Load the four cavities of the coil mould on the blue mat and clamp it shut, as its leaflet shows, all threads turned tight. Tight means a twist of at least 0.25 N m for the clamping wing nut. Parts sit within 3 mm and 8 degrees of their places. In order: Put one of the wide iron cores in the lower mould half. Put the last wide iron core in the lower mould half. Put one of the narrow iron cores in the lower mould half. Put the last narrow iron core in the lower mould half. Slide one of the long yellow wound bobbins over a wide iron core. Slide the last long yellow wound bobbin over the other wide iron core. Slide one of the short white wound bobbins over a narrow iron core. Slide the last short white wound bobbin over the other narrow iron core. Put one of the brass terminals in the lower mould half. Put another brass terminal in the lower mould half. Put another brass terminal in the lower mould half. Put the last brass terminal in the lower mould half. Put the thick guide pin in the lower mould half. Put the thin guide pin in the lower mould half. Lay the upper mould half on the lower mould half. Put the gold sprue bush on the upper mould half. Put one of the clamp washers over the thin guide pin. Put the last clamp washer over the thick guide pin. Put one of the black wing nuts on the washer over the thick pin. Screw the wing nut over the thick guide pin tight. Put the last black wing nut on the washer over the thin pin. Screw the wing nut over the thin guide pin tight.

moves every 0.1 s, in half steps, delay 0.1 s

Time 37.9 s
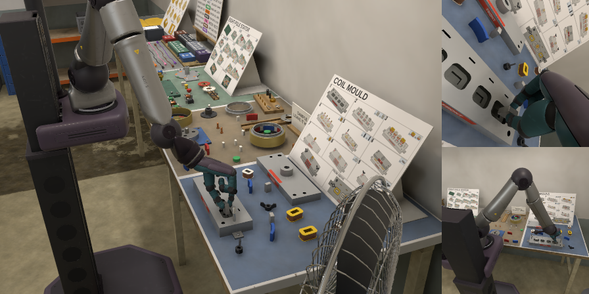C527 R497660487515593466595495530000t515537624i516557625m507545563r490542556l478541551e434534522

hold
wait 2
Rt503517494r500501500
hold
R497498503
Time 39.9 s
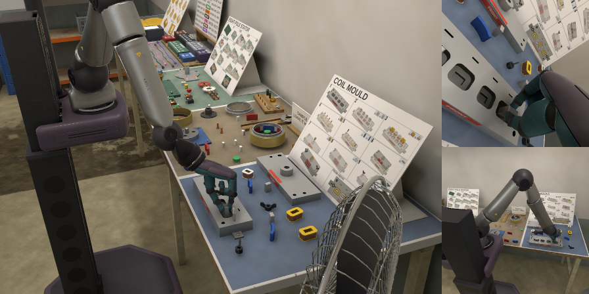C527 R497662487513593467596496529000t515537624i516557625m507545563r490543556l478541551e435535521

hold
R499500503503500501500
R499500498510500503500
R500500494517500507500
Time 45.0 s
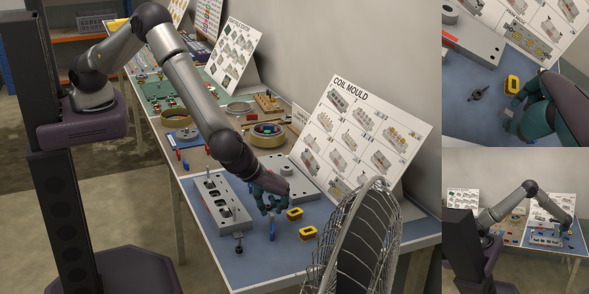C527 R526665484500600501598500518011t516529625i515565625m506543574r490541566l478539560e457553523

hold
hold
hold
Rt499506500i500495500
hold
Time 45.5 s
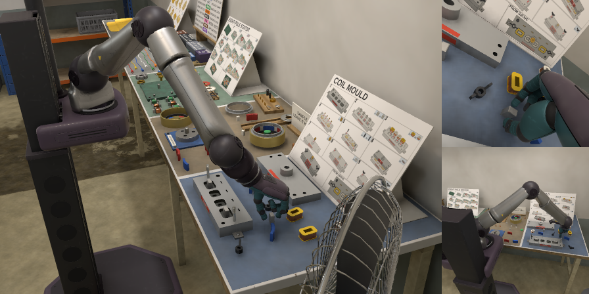C527 R526667484500600501598500518011t516529625i515565625m506543574r490541566l478539560e457555523

Rt500506500i501494500
Rt500506500i501494500
Rt500506500i501494500
Rt500502499i500498499
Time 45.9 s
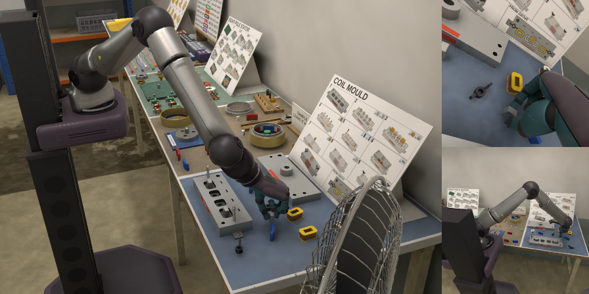C527 R526667484500600501598500518000t515536625i516559626m506544574r490541566l478539560e457555523

Rt501507497i501492497m500500499r500500499l500500499
Rt501514495i502486495m500500497r500500497l501500497
R496496501t502518493i503483493
R496488501m500500497r500500497l501501497
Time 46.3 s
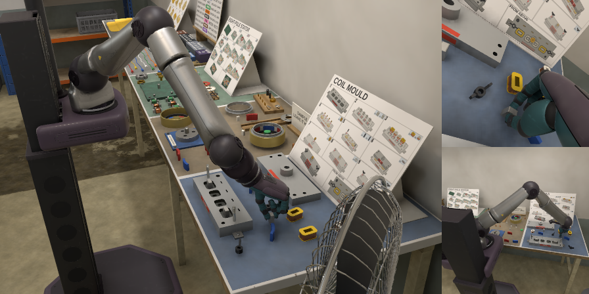C527 R526667484500600501598500518000t515537624i516557626m506544572r490541564l479539558e457555523

R496476501t502518493i503483493m500500497r500500497l501501497
R494454502m500500497
R487434506497500499500m500500497r500500497l500500498e479454518
R469426515495498498500
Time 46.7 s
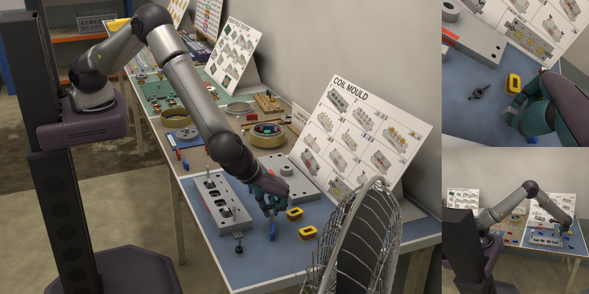C527 R526663484500600500598500518000t515537624i516557625m506544569r491540561l479540554e456551525

R443430526492496496500m500500497r499500497l500500498
R410448540489492493500
R384468551487490492500
R369488556484488491500m500500497r500501498l500501499
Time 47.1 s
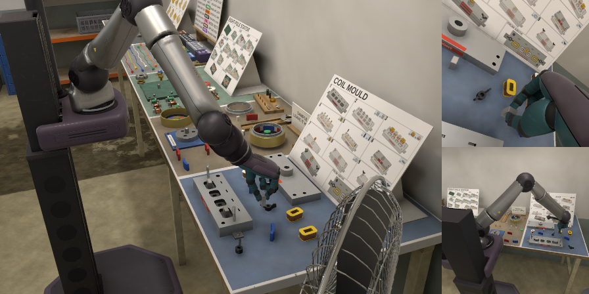C527 R517652488503600496598498521000t515537624i516557625m506544566r490540558l479540552e446537528

R371502555485488493500e410442497
R392516548487490494500
R418528537490492495500
R451538523m500501499r500502499l500501499
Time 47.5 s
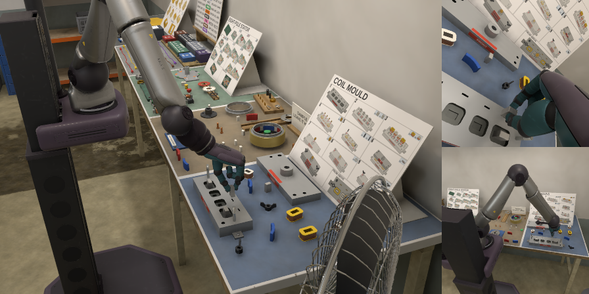C527 R498653496508599487596496526000t515537624i516557625m506544563r490541557l478541551e433530527

R474540511
R491534503500498500500
R496524501
R498512501
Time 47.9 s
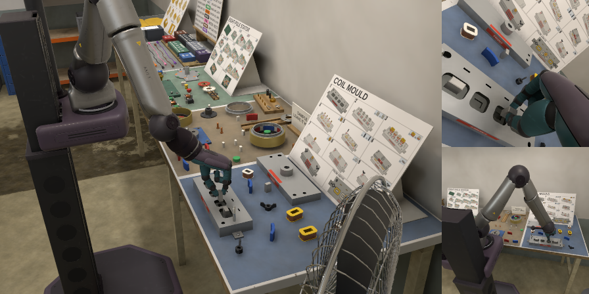C527 R493658498509599486596495528000t515537624i516557625m506545563r490543556l478542551e432532524

R499506503
hold
hold
hold
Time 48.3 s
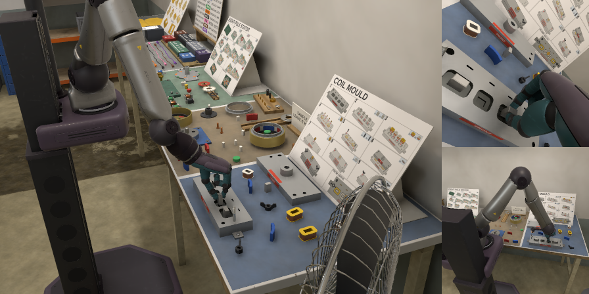C527 R493660498509599486596495529000t515537624i516557625m506545563r490543556l478542551e433533523

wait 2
R498500501498502501500
R498502501
R498504501499502503500
R498504501
R498504501
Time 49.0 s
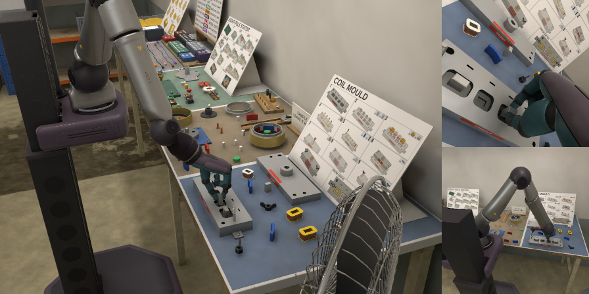C527 R493661498508599485596496528000t515537624i516557625m506545563r490543556l478542551e433533523

hold
R496502501
hold
R499502503
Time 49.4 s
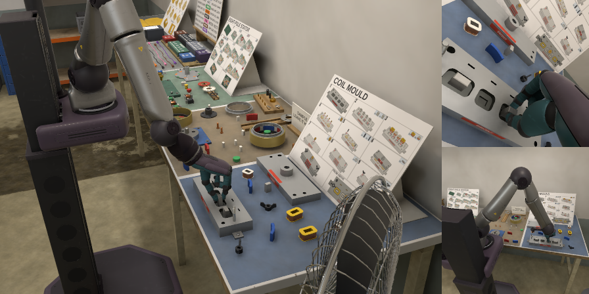C527 R493662498508599485596497528000t515537624i516557625m506545563r490543556l478542551e433533523

R501500502502500499500
R501502502504500501500
R499500498512500504500
R500502494519500506500
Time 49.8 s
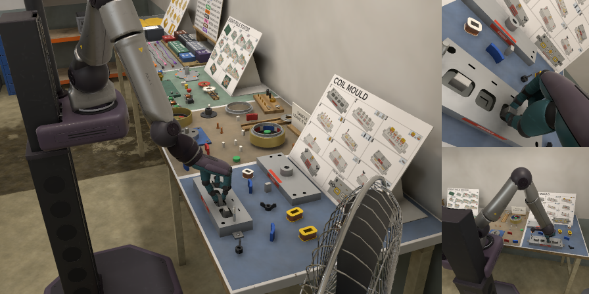C527 R493662499507599487596496527000t515537624i516557625m506545563r490543556l478542551e434534522

R501502491524500509500
R501504491524500509500
R500504494
R499506498
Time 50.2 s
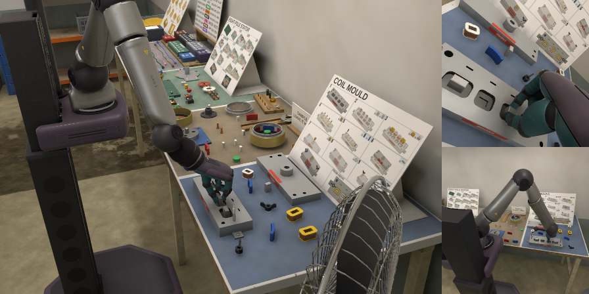C527 R493663498503600499596497527000t515537624i516557625m506545563r490543556l478542551e438537522

R497506499503500501500
hold
R498502501
hold
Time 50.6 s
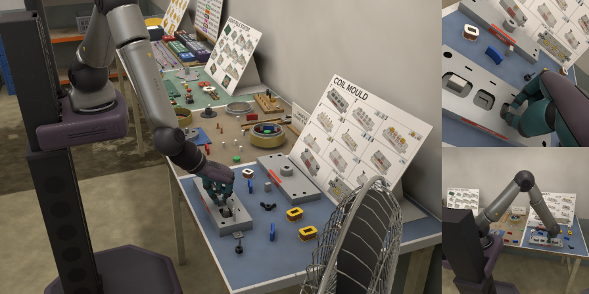C527 R493663497502600502596497527000t515538624i516557625m506545563r490543556l478542551e438537521

hold
R498498501
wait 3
Rt502510497i502490497
Rt500502500i500498500
Rt500498500i500502500
Rt500496500i499503499
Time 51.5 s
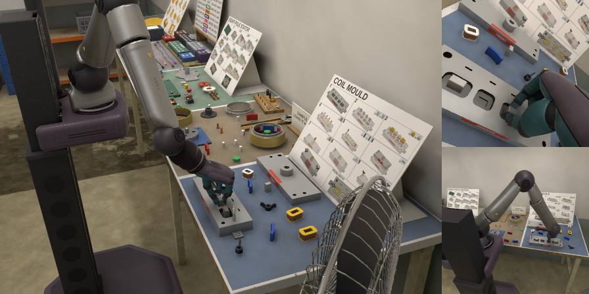C527 R493663497502600502596497527000t515537624i516559626m506545563r490543556l478542551e438537521

Rt500492500i499506499m500500502r500499501l500499501
R498500501t500490500i499507499m500501504r500499502l501497503
Rt500489500i499507500m500499505r500498506l500499504
Rt500489501m500498507r500499504l500499503
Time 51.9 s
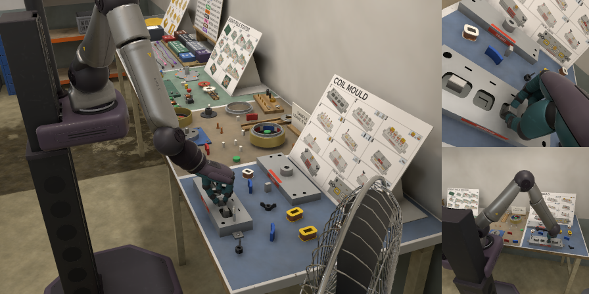C527 R494663497502600502596497527006t515534623i515565625m507546566r490542557l478540552e438537521

Rt500491501i500500501r500498504l500500505
R498496501i500498501m500501503r500498503
R498486501t500495501m500500502r500499503l501500504
R499470503500502500500t500501500i501496499m500500503r500501503
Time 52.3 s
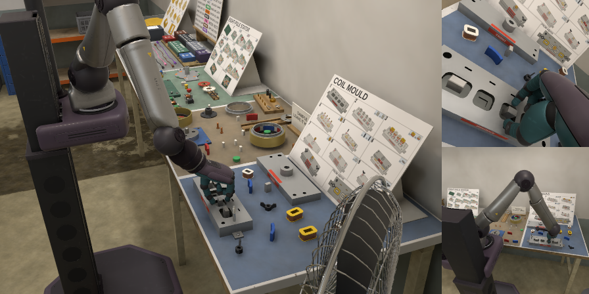C527 R493663497502600502596497527014t515526624i515567626m507544571r490539562l478539557e438537521

R506456506500508500500t501512498i502490497m500499500r500501500l501500499
R519456517500522500500t501519496i502485495m500500497r500501498l501500497
R535464528500540500500t499499501i499502501m499500501r500500501l500500501
R554480540500562500500t499495502i498508503l500500502
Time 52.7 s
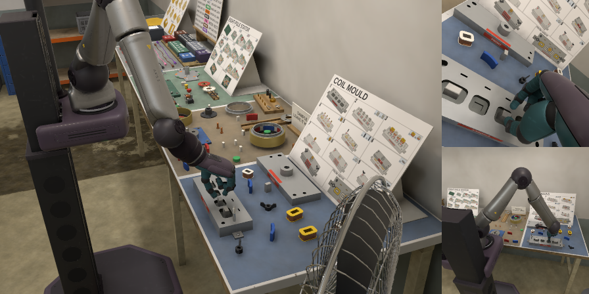C527 R495658498502600501597497523001t516534622i517556623m507543572r490540564l479539557e437533525

R566490549500576500500m500500502
R566496551501580502500m500500501e531484563
R560500551501576504500i500502500e556490593
R557500548501574504500e579500629
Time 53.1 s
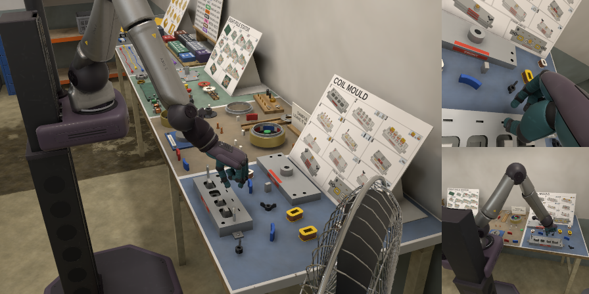C527 R505655504503600501599497486009t515529624i515564626m506543574r490540565l479539559e439530533

R559500547501572502500
R561498547499572503500
R565496547498574501500
R570496548496578501500
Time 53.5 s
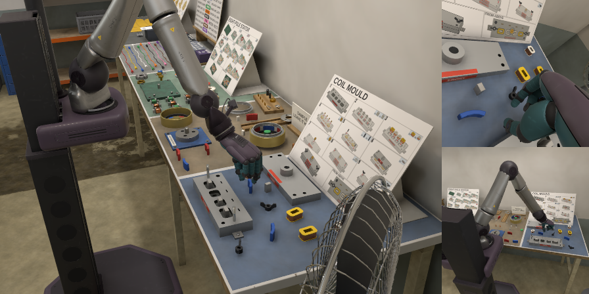C527 R514656512501600502585500447010t515529624i515565626m506543574r490540566l479539559e452530554

R564500545498572501500
R552506541498558501500
R534512526498538501500
R517518513498520501500
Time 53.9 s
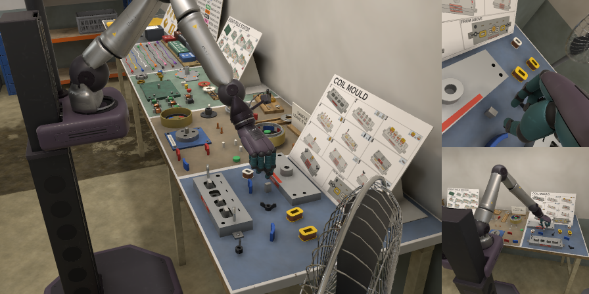C527 R525656519501600501557500418010t515529624i515565626m506543574r490540566l479539559e462538578

R506516504
hold
hold
hold
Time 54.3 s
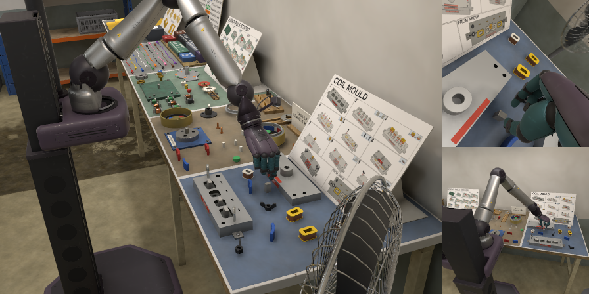C527 R527659521500600500550500413010t515529624i515565626m506543574r490540566l479539559e465543583

hold
hold
R499498498
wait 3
R497506499
R497514499
R497530499
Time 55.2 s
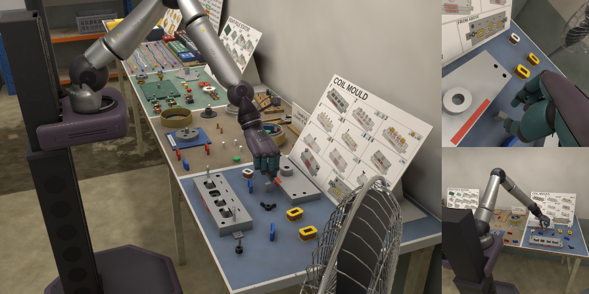C527 R527659521500600500550500413010t515529624i515565626m506543574r490540566l479539559e465544583

R498540501
R498540501500498500500
R498530501
R498516501
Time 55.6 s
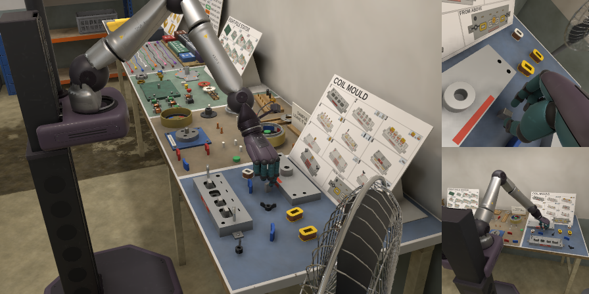C527 R527665521500600500550500414010t515529624i515565626m506543574r490540566l479539559e468548584

hold
hold
hold
Rt500505500i500494500
hold
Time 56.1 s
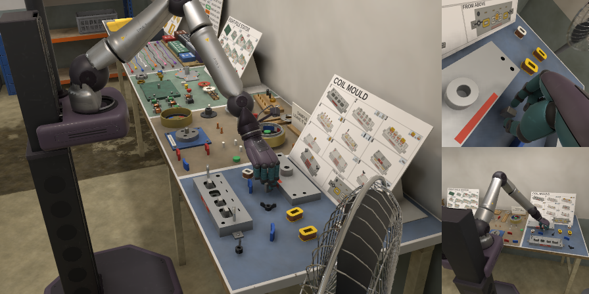C527 R527667521500600500551500414010t515529624i515564626m506543574r490540566l479539559e469549584

Rt500505500i500494500
Rt500505500i501494500
Rt500504500i501494500
Rt500501500i500497500
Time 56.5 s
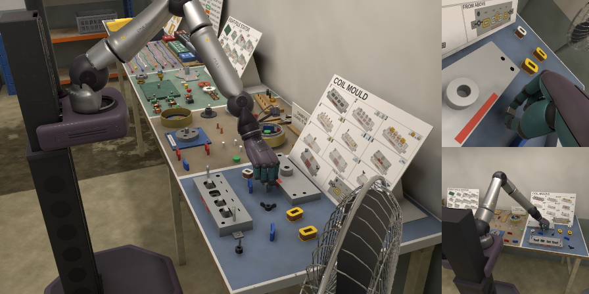C527 R527667521500600500551500414001t515535625i516558626m506543574r490540566l479539559e469549584

Rt501506498i501492497m500500499
Rt501513495i502486494m500500497r500500497l500500497
Rt502518493i503482492
R497490499i503484493m500500497r500500497l501500497
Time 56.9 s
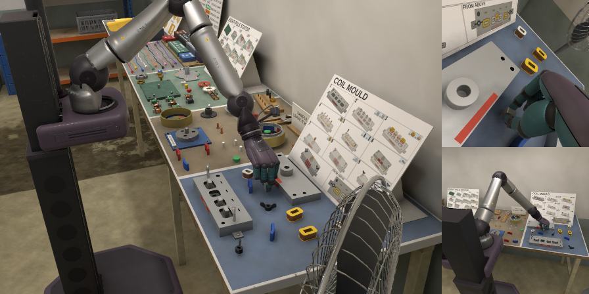C527 R527667521500600500551500414000t515535625i516556626m506543573r490540565l479539559e469549584

R497476499t502518493i503483493m500500497r500500497l501501498
R496452499500498500500t502518494m500500497l501501498
R492432496499492498500t502517494m500500497r500500497l500500498
R478426493497480499500m500500497r500500497l500500498
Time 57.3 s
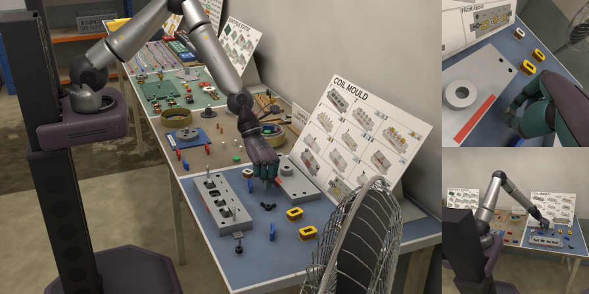C527 R527664521500600500551500414000t515536624i516556626m506544569r491540561l479540555e467546584

R462432488495462498500
R440452481493442498500m500500497r499501498l500501498
R424470478490422497500
R412486473489410498500m500500497l500501498
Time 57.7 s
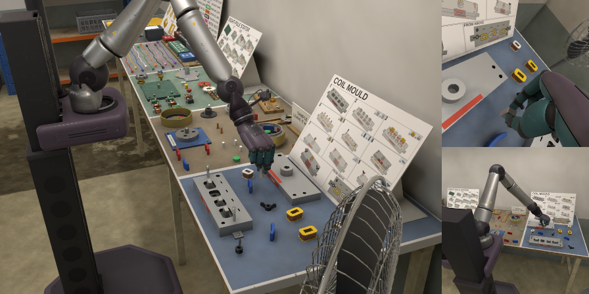C527 R522653519501600498565497424000t515536624i516556626m506544566r490540558l479540553e459535579

R406494473487404498500m500501498r500501499e443456384
R404498474487400498500e447470391
R403500477485400501500e456482405
R405504478486404503500r500502499
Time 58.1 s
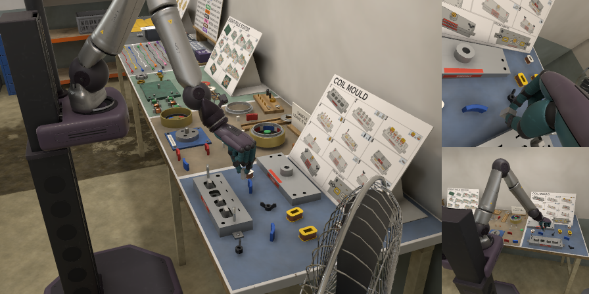C527 R508651514505599491594493467000t515536624i516556626m506545563r490541557l478541551e449527562

R410508478487412505500
R426518481489426506500
R442528484491444505500
R463538490495466504500
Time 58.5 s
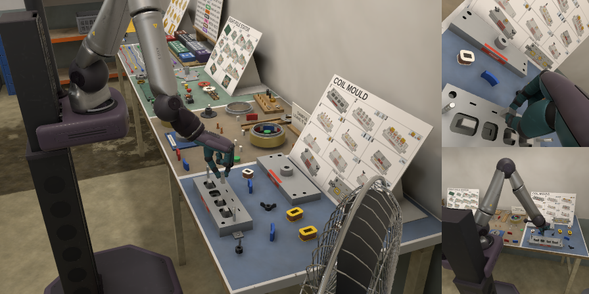C527 R494652511509599486598494517000t515536624i516556626m506545563r490543556l478541551e445527550

R481542494499482503500
R493536498
R497526499
hold
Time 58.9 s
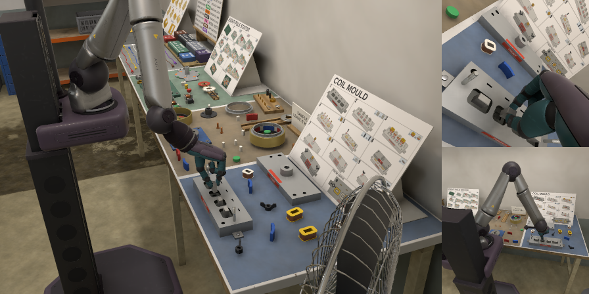C527 R490658510509599485595496532000t515536624i516556626m506545563r490543556l478541551e448531545

hold
R498500501
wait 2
R498500501499502498500t503518494
R498502501499504498500
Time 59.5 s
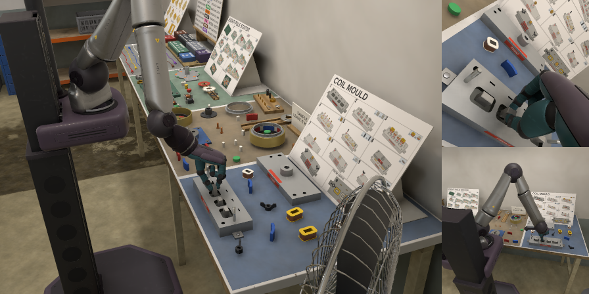C527 R490660510509599486594496533000t515536624i516556626m506545563r490543556l478541551e450532544

R498502501499508498500
R499502503500510500500
R499502503
R499504503
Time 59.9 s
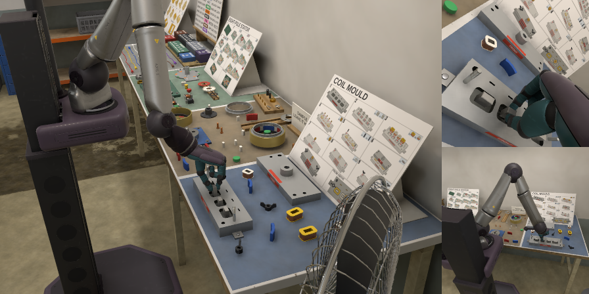C527 R490661510509598485596496529000t515536624i516556626m506545563r490543556l478541551e450532544

hold
R498504501
hold
R499502503
